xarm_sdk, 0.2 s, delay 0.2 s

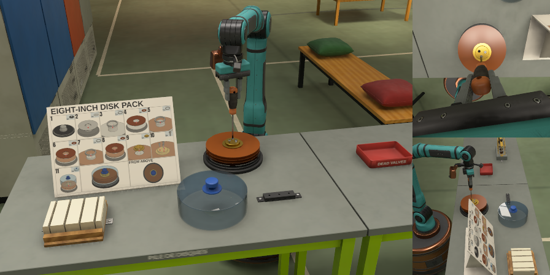R 570 -40 248, -1 0 -100, 51 -86 0, 31. Base. Camera 1937 138 814, -87 -18 -47, -18 98 -3
arm.set_servo_cartesian([569.6, -39.7, 247.7, -180.0, 0.4, 30.4])
arm.set_gripper_position(239)
base.move(0.0, 0.0, 0.0)

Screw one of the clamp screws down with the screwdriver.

arm.set_servo_cartesian([572.1, -38.4, 255.7, -179.9, 0.6, 57.9])
arm.set_gripper_position(165)
base.move(-0.1, -0.1, 0.0)
